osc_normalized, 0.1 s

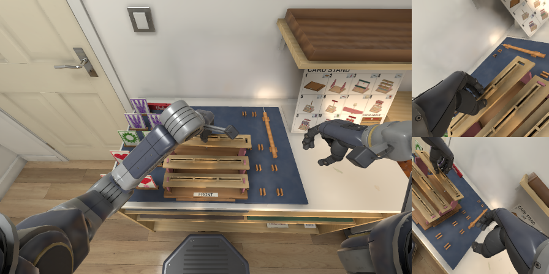R 339 -291 280, -1 0 -100, 96 29 -1, 36, tips 15 22 124, 24 72 125, 6 72 125, -10 40 66, -21 39 60. L 446 -1 206, 2 -2 -100, -96 26 -2, 7, tips 16 -36 124, 22 -59 125, 5 -56 125, -12 -53 122, -28 -54 109. Base. Head 0 54. Camera 106 -1 682, 58 0 -81, 0 -100 0

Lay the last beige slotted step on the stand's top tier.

[0.000, 0.000, 0.000, 0.000, 0.000, 0.000, 0.26, 0.000, 0.000, 0.000, 0.000, 0.000, 0.000, 0.000, 0.000, 0.000, 0.000, 0.000, 0.000, 0.000, 0.000, 0.000, 0.000, -0.002, -0.015, 0.007, 0.007, 0.014, 1.00, 0.000, 0.000, 0.000, 0.000, 0.000, 0.000, 0.000, 0.000, 0.000, 0.000, 0.000, 0.000, 0.000, 0.000, 0.000, 0.000, 0.000, 0.000, 0.000, 0.000]
